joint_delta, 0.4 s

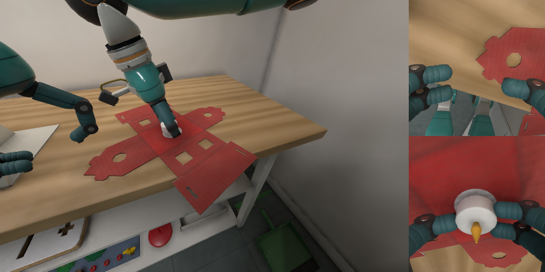R joints 87 42 -73 102 72 -100 83, 445 -121 15, -2 -27 -96, 100 -8 0, 30, tips 0 -25 130, 12 23 130, -12 20 130. L joints 79 46 -58 118 -107 93 5, 408 65 61, 1 -10 -99, 20 -98 10, 46, tips 0 32 129, 12 -31 131, -12 -31 130. Torso joints 422. Base. Head -32 39. Camera 174 -45 205, 66 -41 -63, -53 -85 0

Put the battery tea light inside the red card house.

R494498497498493505499485t500506498i500493496m500497499 Lt500500500i500500500m500500500 B500500500
